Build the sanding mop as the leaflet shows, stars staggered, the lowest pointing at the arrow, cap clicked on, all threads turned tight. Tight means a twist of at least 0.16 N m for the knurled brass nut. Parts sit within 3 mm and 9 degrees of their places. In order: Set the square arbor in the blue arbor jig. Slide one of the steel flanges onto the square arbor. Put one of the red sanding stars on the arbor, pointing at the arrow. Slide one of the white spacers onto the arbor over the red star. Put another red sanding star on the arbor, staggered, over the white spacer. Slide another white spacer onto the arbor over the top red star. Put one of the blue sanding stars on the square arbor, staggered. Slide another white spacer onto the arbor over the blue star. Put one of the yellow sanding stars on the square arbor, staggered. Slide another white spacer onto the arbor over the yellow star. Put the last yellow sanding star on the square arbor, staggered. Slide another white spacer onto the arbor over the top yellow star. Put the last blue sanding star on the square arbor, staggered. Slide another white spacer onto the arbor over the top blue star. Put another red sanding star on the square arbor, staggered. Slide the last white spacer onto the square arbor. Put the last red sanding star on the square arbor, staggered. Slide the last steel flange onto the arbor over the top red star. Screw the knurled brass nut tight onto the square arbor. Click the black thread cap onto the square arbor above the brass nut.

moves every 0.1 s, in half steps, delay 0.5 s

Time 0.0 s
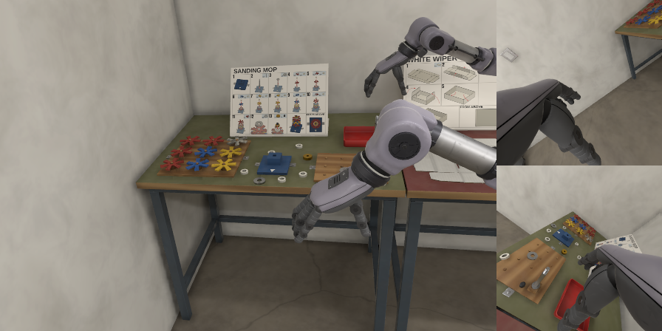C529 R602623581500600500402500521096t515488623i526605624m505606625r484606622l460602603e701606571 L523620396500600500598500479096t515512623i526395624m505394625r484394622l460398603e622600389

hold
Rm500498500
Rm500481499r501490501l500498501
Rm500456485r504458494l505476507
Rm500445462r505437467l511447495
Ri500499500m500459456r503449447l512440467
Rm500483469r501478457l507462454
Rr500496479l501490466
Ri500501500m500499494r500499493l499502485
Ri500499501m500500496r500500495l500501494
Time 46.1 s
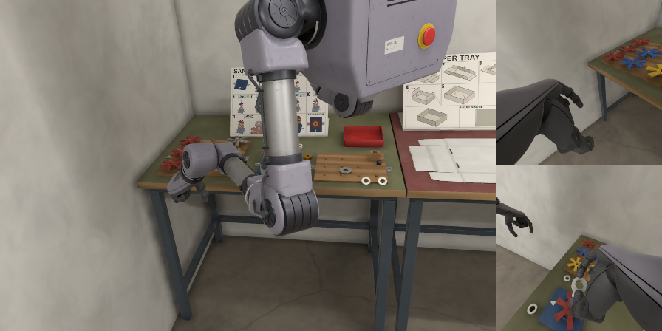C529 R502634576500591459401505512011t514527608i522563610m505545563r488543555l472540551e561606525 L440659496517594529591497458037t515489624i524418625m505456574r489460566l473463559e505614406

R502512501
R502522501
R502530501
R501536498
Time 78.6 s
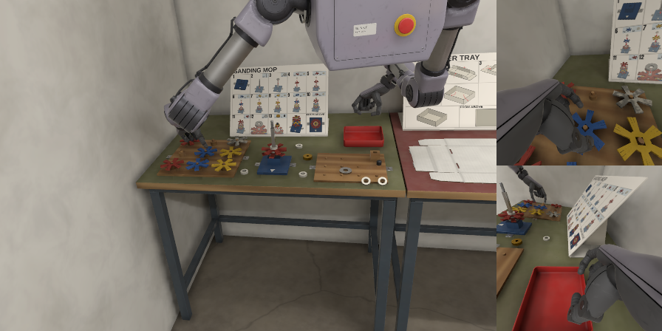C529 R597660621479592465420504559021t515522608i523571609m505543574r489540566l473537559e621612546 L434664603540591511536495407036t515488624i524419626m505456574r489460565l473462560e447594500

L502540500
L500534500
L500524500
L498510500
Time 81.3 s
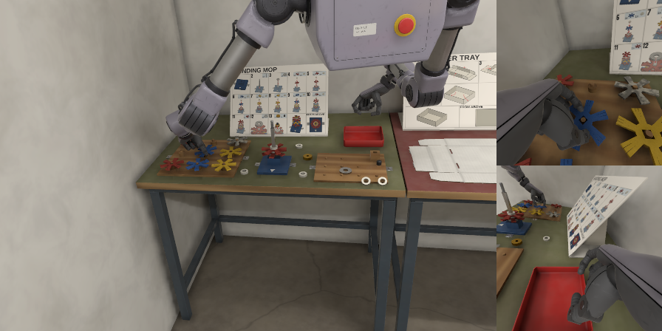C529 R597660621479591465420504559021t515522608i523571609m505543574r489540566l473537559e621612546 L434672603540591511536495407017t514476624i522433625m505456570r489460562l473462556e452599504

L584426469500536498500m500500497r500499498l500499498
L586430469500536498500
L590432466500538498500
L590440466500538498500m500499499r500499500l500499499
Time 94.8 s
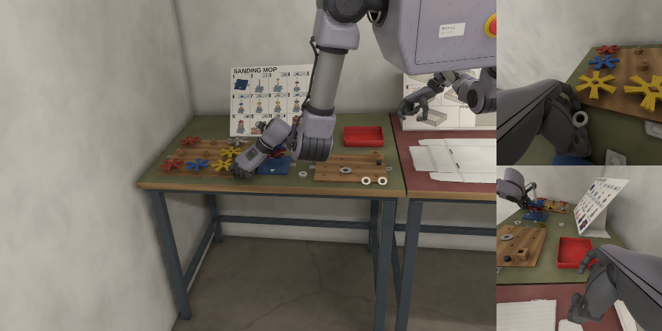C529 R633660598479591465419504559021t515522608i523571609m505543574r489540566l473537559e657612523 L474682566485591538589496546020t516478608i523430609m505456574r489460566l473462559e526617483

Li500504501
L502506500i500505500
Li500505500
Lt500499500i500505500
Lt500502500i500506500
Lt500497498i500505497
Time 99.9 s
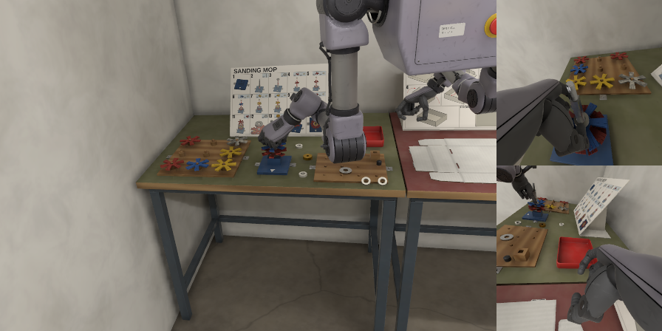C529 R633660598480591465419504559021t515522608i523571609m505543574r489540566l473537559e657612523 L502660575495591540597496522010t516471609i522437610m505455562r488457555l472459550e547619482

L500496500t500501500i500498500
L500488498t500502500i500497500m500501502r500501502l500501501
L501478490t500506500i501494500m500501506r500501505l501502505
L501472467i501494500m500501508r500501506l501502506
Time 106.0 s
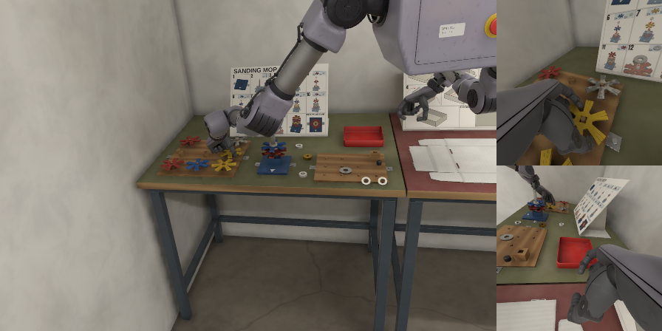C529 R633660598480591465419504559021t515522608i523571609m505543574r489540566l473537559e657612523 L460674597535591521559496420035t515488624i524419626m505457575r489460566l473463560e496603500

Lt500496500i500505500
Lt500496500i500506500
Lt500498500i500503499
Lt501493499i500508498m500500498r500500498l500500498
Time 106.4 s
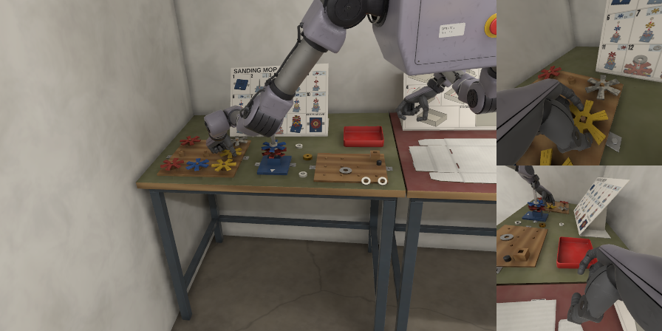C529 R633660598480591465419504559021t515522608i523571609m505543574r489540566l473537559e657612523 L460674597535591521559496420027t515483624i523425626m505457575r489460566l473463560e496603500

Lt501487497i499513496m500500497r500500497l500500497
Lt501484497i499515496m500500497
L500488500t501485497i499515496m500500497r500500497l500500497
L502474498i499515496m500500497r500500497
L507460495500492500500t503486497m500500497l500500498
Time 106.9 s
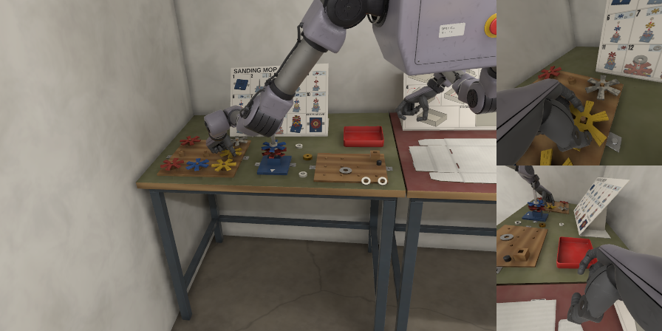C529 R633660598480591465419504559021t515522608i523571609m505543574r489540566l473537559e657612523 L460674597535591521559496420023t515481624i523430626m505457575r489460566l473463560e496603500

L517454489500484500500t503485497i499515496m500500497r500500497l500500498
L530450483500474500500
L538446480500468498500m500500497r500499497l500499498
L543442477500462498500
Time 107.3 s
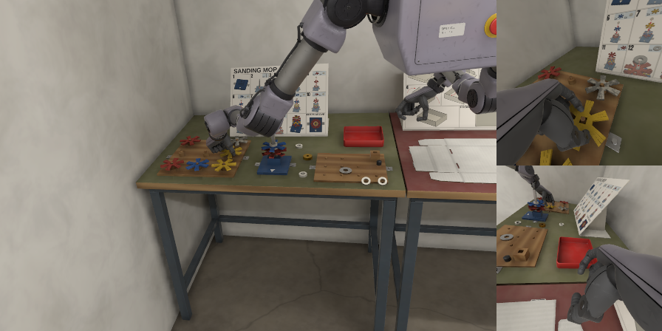C529 R633660598480591465419504559021t515522608i523571609m505543574r489540566l473537559e657612523 L460673597535591521559496420018t514477624i522432625m505457571r489460563l473463557e496603499

L549434477500458500500t503484497i499516496m500500497r500499498l500499498
L553432474500456500500
L553430474500454500500
L552428472500452500500t503483497i498517495m500499499r500499499l500499499
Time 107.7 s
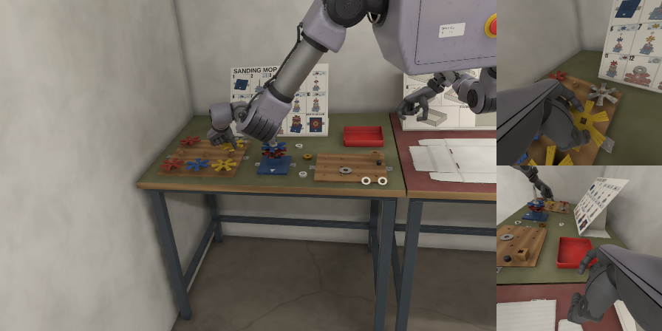C529 R633660598479591465419504559021t515522608i523571609m505543574r489540566l473537559e657612523 L463664595532591524567496426018t514478624i522433625m505457568r489460559l473463554e494603490

L555430474500452500500
L557436473500452498500
L559440473500450498500
L561452473498448498500
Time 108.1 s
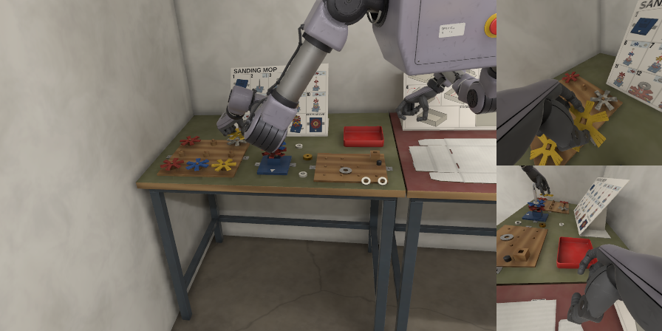C529 R633660598479591465419504559021t515522608i523571609m505543574r489540566l473537559e657612523 L472651590524591533585496448018t514478624i522433626m505456564r488459557l473461552e497605480

L565462472498448500500
L567474472498446500500
L565486472498446498500
L555498478498454498500
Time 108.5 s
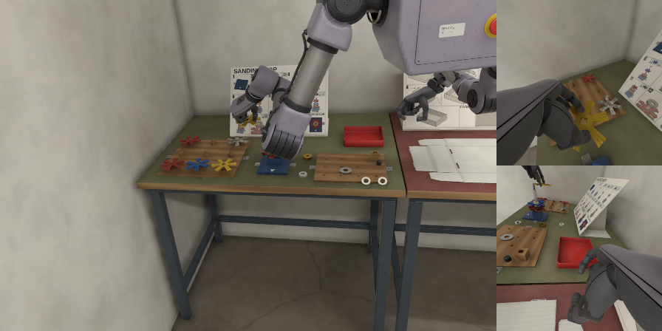C529 R633660598480591465419504559021t515522608i523571609m505543574r489540566l473537559e657612523 L482636585512591540598496480018t514478624i522434626m505456563r488458556l472461551e509612481

L544510483498466500500
L529524490498478500500
L515532494498488498500
L506526497
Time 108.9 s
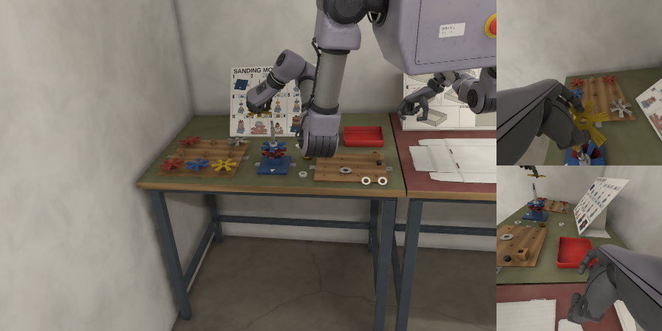C529 R633660598480592465419504559021t515522608i523571609m505543574r489540566l473537559e657612523 L494628578496591542598496517018t514478624i522434626m505456563r488458556l472461551e534619490

Lt504482496m500499499r500499500l500499500
hold
hold
hold
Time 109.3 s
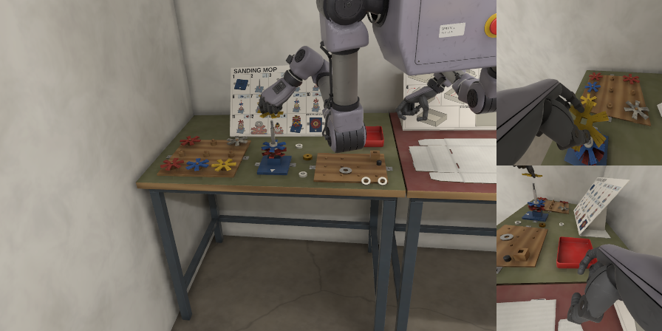C529 R633660598480592465419504559021t515522608i523571609m505543574r489540566l473537559e657612523 L503629574486591539591496542018t514478624i522434626m505456563r488458556l472461551e551618495

hold
hold
L498500502
hold
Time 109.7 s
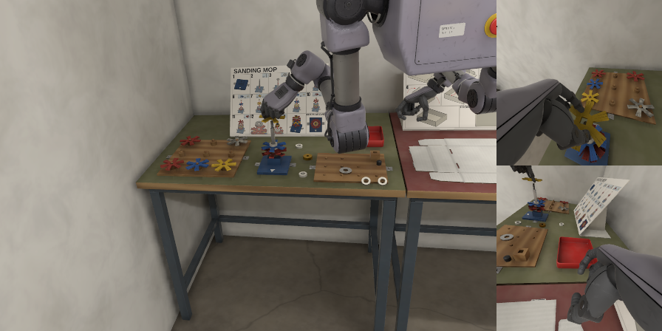C529 R633660598480591465419504559021t515522608i523571609m505543574r489540566l473537559e657612523 L503632574486591538590495544018t514478624i522433626m505455563r488457556l472460551e552619494

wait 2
L498504500494498499500
L498510502487498496500
L498518502
L498524502
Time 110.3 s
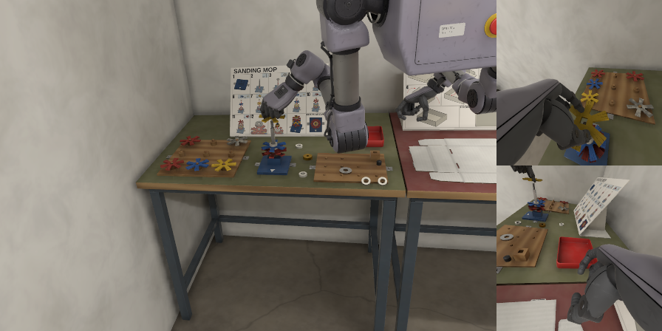C529 R633660598480591465419504559021t515522608i523571609m505543574r489540566l473537559e657612523 L503632574486591538590495544019t514478625i522433626m505455562r488457556l472460551e551619494

L500536498
L500540500
L500534500
L500522500
L500516500
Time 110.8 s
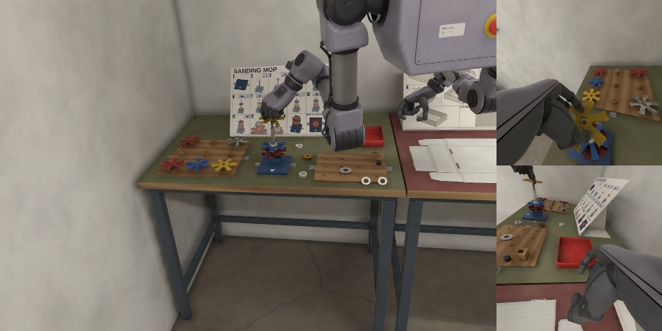C529 R633660599479592465419504559021t515522608i523571609m505543574r489540566l473537559e657612523 L503634575487594533589496545019t514478625i522433626m505455562r488457556l472460551e550618496

L500514500
hold
hold
hold
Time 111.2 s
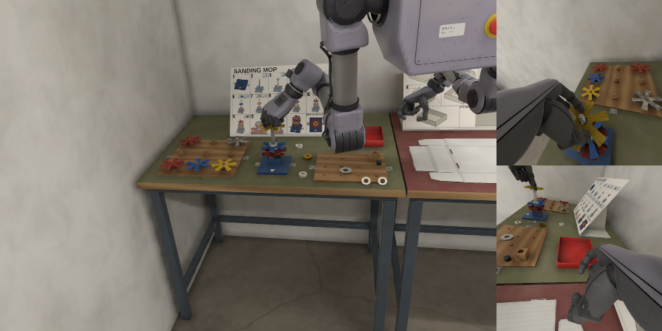C529 R633660598480591465419504559021t515522608i523571609m505543574r489540566l473537559e657612523 L503641574487594533589496545019t514478625i522433626m505455562r488457556l472460551e550619494

L500540500
L500574500
L502570498
L502536500
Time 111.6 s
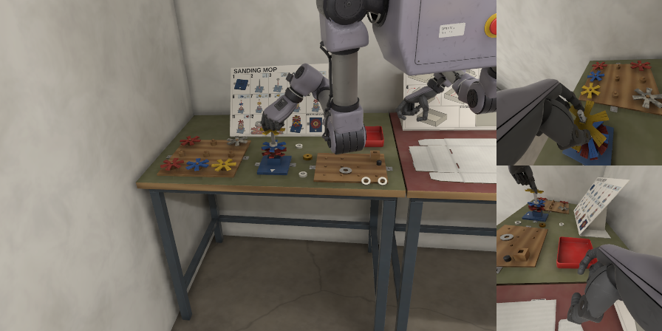C529 R633660598480591465419504559021t515522608i523571609m505543574r489540566l473537559e657612523 L503644574487594533589496545019t514478625i522433626m505455562r488457556l472460551e550619493

L500512502
hold
hold
hold
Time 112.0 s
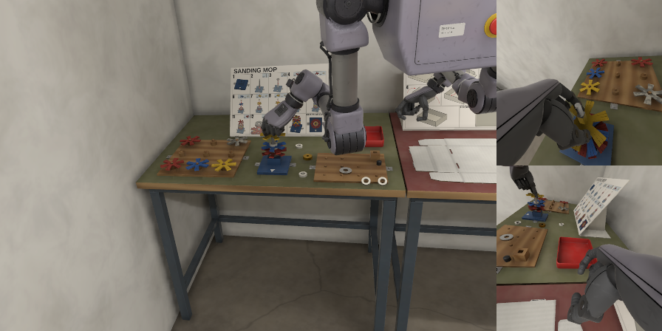C529 R633660598480591465419504559021t515522608i523571609m505543574r489540566l473537559e657612523 L503652574487594533589496545019t514478625i522433626m505455562r488457556l472460551e549619492

R504502497500510500500 L500498500t503487497i499513496
R507504495500522500500 L500496500t501496499i500505499
R512508488500538500500 Lt500501500i500499500
R516510487500552500500
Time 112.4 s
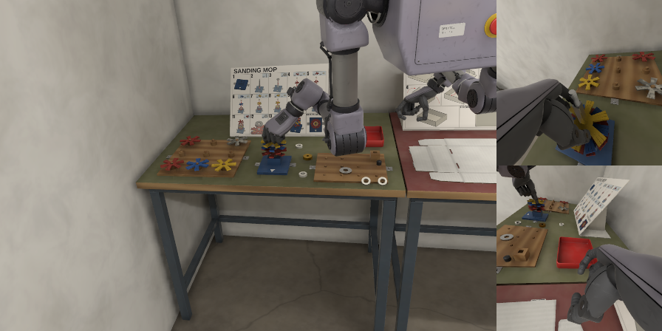C529 R633660598480591465419504559021t515522608i523571609m505543574r489540566l473537559e657612523 L503657574487594533589496545019t515478625i522433626m505455562r488457556l472460551e549619491

R518512485500560500500 Li500499500
R518514483500564500500 L500498500t500501500
R517514481500564500500 L500490498t500503500i500497500
R517514481500566500500 L503480491t500507500i501492500m500501503r500501503l500501502
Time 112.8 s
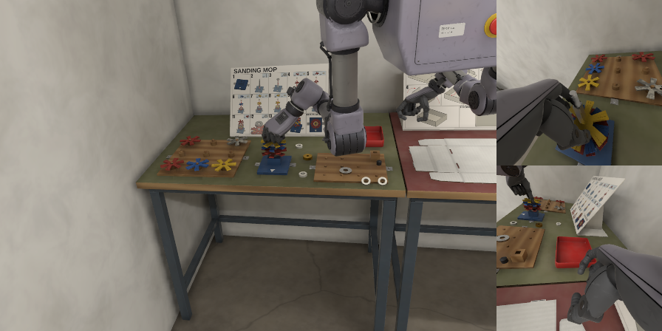C529 R634660598477591467424504564021t515522608i523571609m505543574r489540566l473537559e658613520 L503656574487594533589496545019t515478624i522433626m505455562r488457556l472460551e549619491

R516512484502564500500 L510474470t500511500i501487499m500501506r500501505l500501504
R514510484502558500500 L517474449t501513499i502485498r500501505l500501504
R512510486502546500500 L518480443t501506499i501493499m500500506r500501505l500501505
R509508491500532500500 L515484453t501500500i500499500m500500505r500501504l500501504
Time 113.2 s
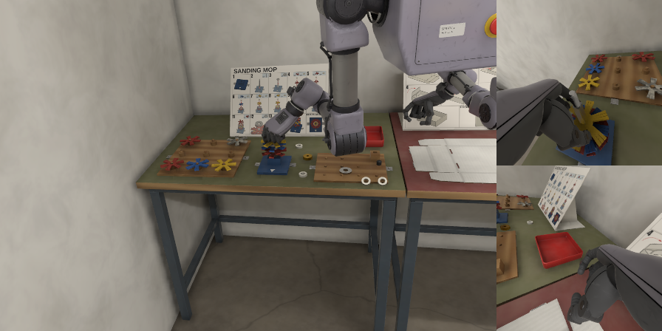C529 R637663596466591478455505589021t515522608i523571609m505543574r489540566l473537559e659618505 L503656574488594533589496545021t514479625i522431626m505455562r488457556l472460551e549619491

R504502497500516500500 L508490474t500496501i500503501m500501505r500502504l500501504
R500500502 Ll500501502
hold
Lt500499500m500500501r500500501
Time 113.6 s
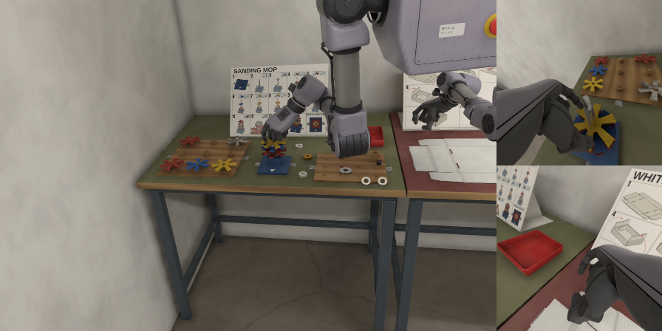C529 R640665593459591495497504600021t515522608i523571609m505543574r489540566l473537559e652619490 L505651569488594533589496545038t515490624i524419625m505456567r488458560l473461554e552619486

B500501501
B498506507
B493516519
B487528533
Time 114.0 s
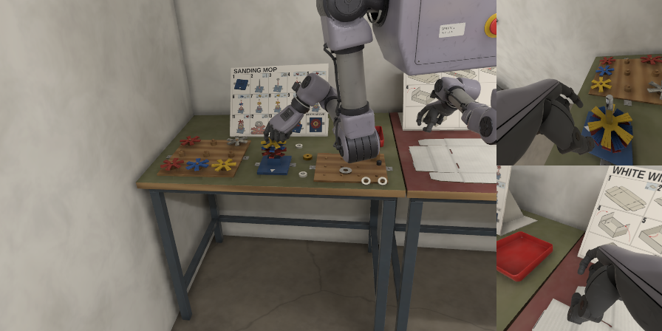C529 R641666592459591501512504599021t515522608i523571609m505543574r489540566l473537559e649619486 L507649562487594533589496545037t515489625i524418626m505457573r489460565l473462559e555619480

B481540546
B477549557
B473555565
B471559570
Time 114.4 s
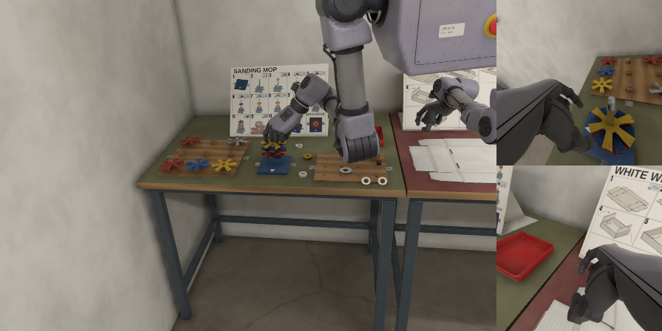C529 R639666592459591501511504599021t515522608i523571609m505543574r489540566l473537559e648619487 L505649561487594533589496546036t515488625i524418626m505457574r489460566l473462559e554619480

B469561573
B469560573
B470557570
B474551562
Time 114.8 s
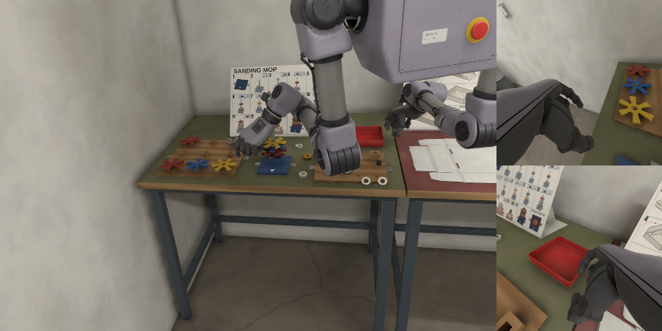C529 R606666587459591495497505600021t515522608i523571609m505543574r489540566l473537559e632619485 L477649538483594531581496558036t515488625i524418626m505457574r489460566l473462559e540619467

B479544553
B484535541
B489525529
B494512515
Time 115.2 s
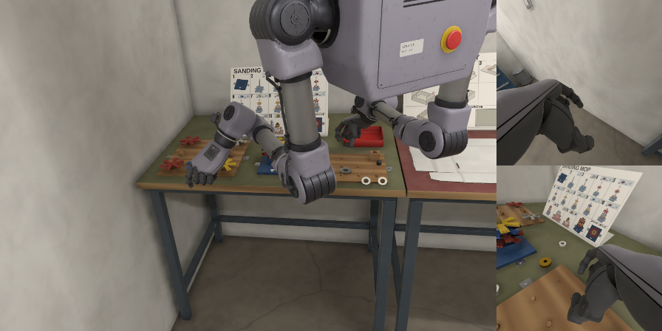C529 R559666571461591486477505597021t515522608i523571609m505543574r489540566l473537559e606619477 L443649496477594527568496573036t515488625i524418626m505457574r489460566l473462559e519619440

hold
hold
hold
hold
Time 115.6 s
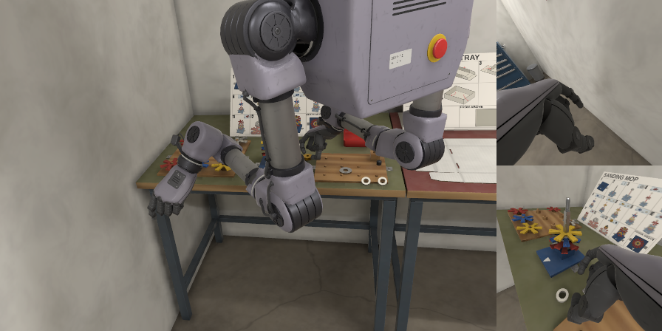C529 R529666554464591481463505593021t515522608i523571609m505543574r489540566l473537559e588619467 L425649464473594523557496582036t515488625i524418626m505457574r489460566l473462559e508619417

hold
hold
R498514499
R493532495500498500500
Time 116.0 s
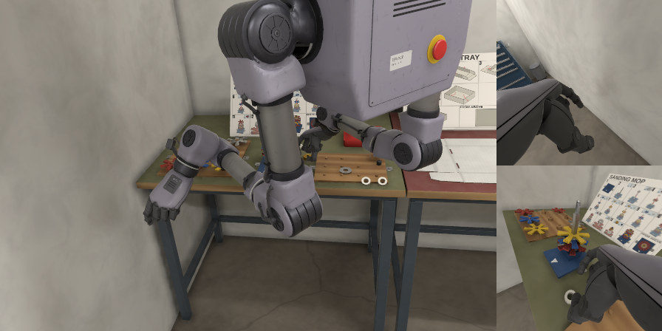C529 R527666553464591481462504592021t515522608i523571609m505543574r489540566l473537559e586619465 L425649461473594523555496583036t515488625i524418626m505457574r489460566l473462559e507619413

R494548493
R495554496
R497552497
R498546499
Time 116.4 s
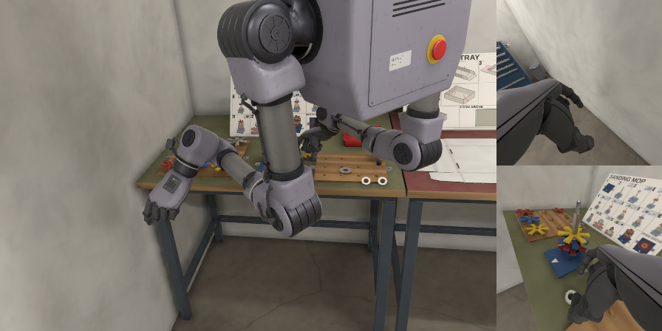C529 R527666553464591481462504592021t515522608i523571609m505543574r489540566l473537559e586619465 L424649461473594522555496583036t515488625i524418626m505457574r489460566l473462559e507619413

R500534500
R502524501
R500512500
hold
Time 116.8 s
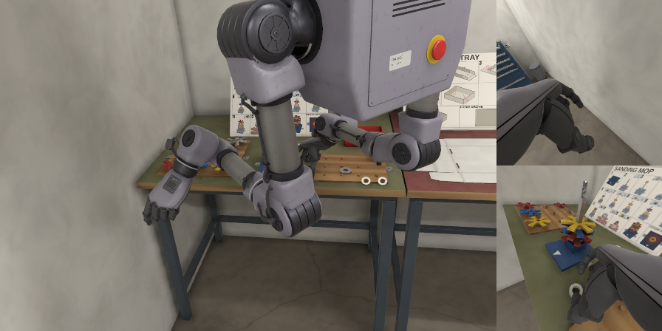C529 R526676552464591480461505592021t515522608i523571609m505543574r489540566l473537559e585619466 L424649461473594522555496583036t515488625i524418626m505457574r489460566l473462559e507619413

R501502498
hold
Rt500501500i500499500
Rt500504500i500495500
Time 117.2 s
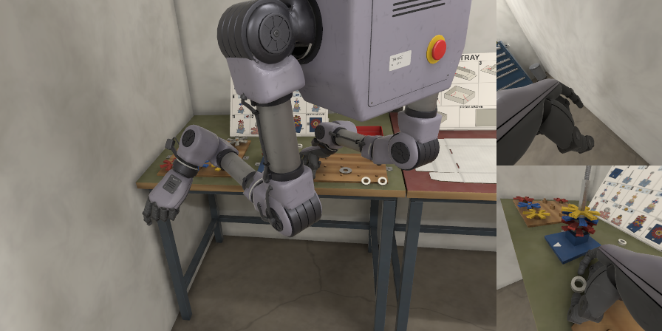C529 R526682552464591480461504592021t516522608i523571609m505543574r489540566l473537559e585619467 L424649461473594522555496583036t515488625i524418626m505457574r489460566l473462559e507619413

hold
Ri499495500
Ri499495500
Rt499502500
Rt499502500i499495500
Rt500503499i500497498r500500499
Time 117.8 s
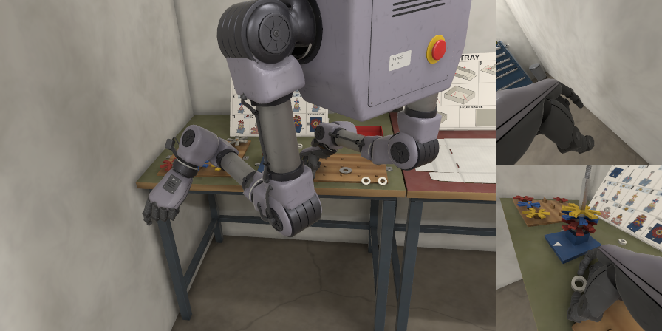C529 R526682552464591480461505592017t516524608i523568609m505543574r489540566l473537559e585619467 L424649461473594522555496583036t515488625i524418626m505457574r489460566l473462559e507619413

Rt500508498i499493496m500500497r500500497l500500498
Rt501512496i499489494
R500498500t500507498i499493497m500500497r500500497l500500497
R499486502t501508497i500492496m500500497r500500497
